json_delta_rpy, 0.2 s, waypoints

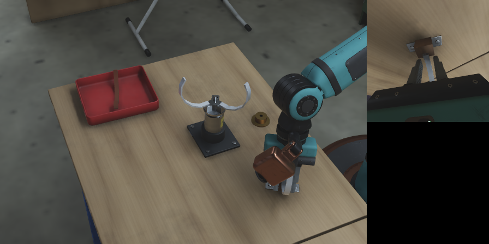R 491 135 39, 11 28 -95, -93 38 0, 27. Camera 906 810 988, -18 -69 -70, -97 25 0

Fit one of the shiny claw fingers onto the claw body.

{"arm": {"position": {"x": 0.2, "y": 0.4, "z": -0.3}, "rotation": {"roll": 0.0, "pitch": 0.0, "yaw": 0.5}, "grip": 0.00}}
